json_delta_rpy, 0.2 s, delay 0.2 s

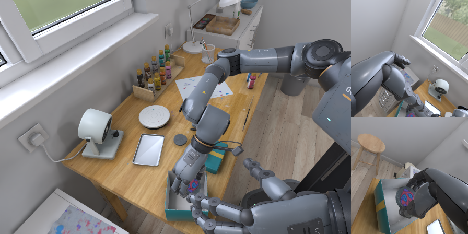R 575 -73 127, -1 -1 -100, 91 42 -1, 54, tips 17 11 124, 27 82 125, 6 82 124, -14 42 56. L 574 74 410, 25 -84 -47, -95 -30 3, 96, tips 17 13 122, 29 -106 124, 6 -107 125, -18 -107 121. Camera 686 202 727, -18 -68 -71, -95 30 -4

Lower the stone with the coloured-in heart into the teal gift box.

{"right": {"position": {"x": -0.9, "y": 0.6, "z": -29.1}, "grip": 0.41}}
